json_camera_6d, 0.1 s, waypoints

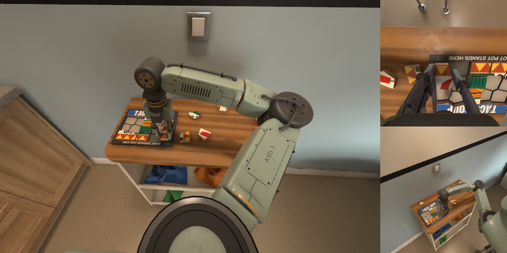R -105 24 566, 0 67 74, -100 -4 3, 38. Base. Camera 1341, 0 -66 -75
{"arm": {"position": [-0.105, 0.024, 0.566], "rotation": [-0.055, 0.741, -0.669, -0.999, -0.042, 0.035], "gripper": 0.038}, "base": [0.000, 0.000, 0.000]}

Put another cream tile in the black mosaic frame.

{"arm": {"position": [-0.104, 0.030, 0.574], "rotation": [-0.072, 0.740, -0.669, -0.997, -0.055, 0.047], "gripper": 0.033}, "base": [0.000, 0.000, 0.001]}
